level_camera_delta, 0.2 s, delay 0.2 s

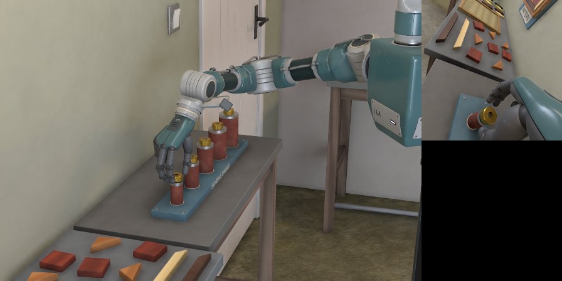R -83 655 1582, 1 100 0, -61 0 -79, 44, tips 15 18 124, 24 75 125, 7 78 126, -10 40 66, -21 39 59. Base. Camera 752, 0 34 94, 100 0 0

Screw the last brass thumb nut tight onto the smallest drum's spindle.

R503500502500500500499t500499500i500499500m500499500r500500500l500500500 B500500500
